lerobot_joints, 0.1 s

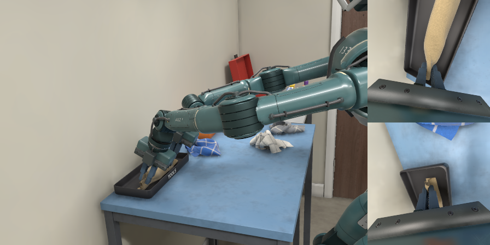R joints 76 -6 -86 37 57 -63 -41, 668 12 38, 44 1 -90, -90 0 -44, 4. L joints 80 30 -95 64 69 -56 -49, 667 214 42, 45 -1 -90, -90 1 -45, 13. Torso joints 372. Base. Camera 142 1076 499, 39 -88 -28, -92 -39 -7
{"right_j1.pos": 75.5, "right_j2.pos": -6.0, "right_j3.pos": -85.9, "right_j4.pos": 36.5, "right_j5.pos": 57.5, "right_j6.pos": -63.2, "right_j7.pos": -41.1, "right_grip.pos": 3, "left_j1.pos": 79.7, "left_j2.pos": 30.0, "left_j3.pos": -94.7, "left_j4.pos": 64.2, "left_j5.pos": 68.8, "left_j6.pos": -56.1, "left_j7.pos": -48.8, "left_grip.pos": 11, "t1.pos": 371.9, "forward.pos": 0.0, "left.pos": 0.0, "turn_left.pos": 0.0}

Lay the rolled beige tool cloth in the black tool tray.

{"right_j1.pos": 75.4, "right_j2.pos": -6.5, "right_j3.pos": -85.2, "right_j4.pos": 35.5, "right_j5.pos": 58.7, "right_j6.pos": -64.4, "right_j7.pos": -42.5, "right_grip.pos": 0, "left_j1.pos": 79.5, "left_j2.pos": 29.6, "left_j3.pos": -94.5, "left_j4.pos": 63.5, "left_j5.pos": 70.4, "left_j6.pos": -57.7, "left_j7.pos": -50.0, "left_grip.pos": 6, "t1.pos": 371.8, "forward.pos": 0.0, "left.pos": 0.1, "turn_left.pos": 0.0}
